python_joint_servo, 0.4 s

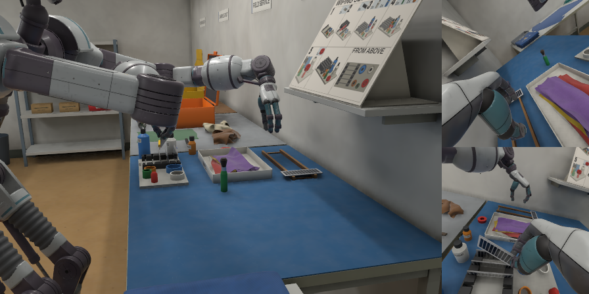R joints 106 -1 -95 127 37 -101 123, 400 296 145, -3 28 -96, 100 10 -1, 0, tips 21 48 153, 29 66 154, 5 65 154. L joints 86 60 -50 78 109 -73 -63, 783 421 147, 7 -9 -99, -32 94 -11, 64, tips 22 -16 154, 30 -100 154, 6 -100 155. Torso joints 419. Base. Camera 847 -1097 455, -16 96 -25, 99 16 -2
right.servo_j([1.841, -0.021, -1.657, 2.216, 0.648, -1.760, 2.143])
right.gripper.move(0.000)
right.move_thumb(0.021, 0.048, 0.153)
right.move_index(0.029, 0.066, 0.154)
right.move_middle(0.005, 0.065, 0.154)
left.servo_j([1.503, 1.042, -0.881, 1.360, 1.901, -1.280, -1.106])
left.gripper.move(0.064)
left.move_thumb(0.022, -0.016, 0.154)
left.move_index(0.030, -0.100, 0.154)
left.move_middle(0.006, -0.100, 0.155)
torso.move(0.419)
base.move(0.000, 0.000, 0.000)

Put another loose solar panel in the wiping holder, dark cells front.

right.servo_j([1.793, -0.086, -1.733, 2.262, 0.500, -1.856, 1.982])
right.move_thumb(0.021, 0.064, 0.147)
right.move_index(0.029, 0.057, 0.151)
right.move_middle(0.006, 0.059, 0.151)
left.servo_j([1.534, 1.003, -0.910, 1.298, 1.850, -1.307, -1.097])
